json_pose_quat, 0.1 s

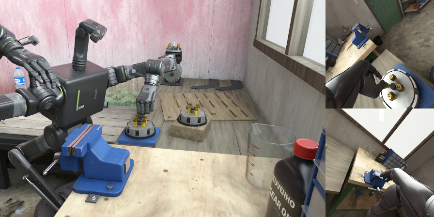R 329 -378 303, 35 0 -94, 94 0 35, 96, tips 15 -12 123, 21 106 124, 4 106 125, -13 107 122, -28 104 102. L 461 -18 111, 0 -1 -100, -20 98 -1, 0, tips 20 -42 119, 15 -64 127, 6 -44 69, -10 -40 65, -22 -40 58. Base. Camera 1056 -906 541, -46 82 -34, 87 50 2
{"right": {"position": [0.329, -0.378, 0.303], "rotation": [0.124, 0.694, 0.698, 0.124], "gripper": 0.096, "thumb": [0.015, -0.012, 0.123], "index": [0.021, 0.106, 0.124], "middle": [0.004, 0.106, 0.125], "ring": [-0.013, 0.107, 0.122], "little": [-0.028, 0.104, 0.102]}, "left": {"position": [0.461, -0.018, 0.111], "rotation": [0.002, -0.099, 0.995, -0.003], "gripper": 0.000, "thumb": [0.020, -0.042, 0.119], "index": [0.015, -0.064, 0.127], "middle": [0.006, -0.044, 0.069], "ring": [-0.010, -0.040, 0.065], "little": [-0.022, -0.040, 0.058]}, "base": [0.000, 0.000, 0.000]}

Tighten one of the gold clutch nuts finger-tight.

{"right": {"position": [0.330, -0.377, 0.303]}, "left": {"position": [0.460, -0.012, 0.117], "rotation": [0.000, -0.102, 0.995, 0.002], "gripper": 0.018, "thumb": [0.012, -0.021, 0.125], "index": [0.014, -0.065, 0.127], "middle": [0.007, -0.044, 0.071], "ring": [-0.010, -0.041, 0.065], "little": [-0.021, -0.039, 0.059]}, "base": [0.000, 0.000, 0.001]}
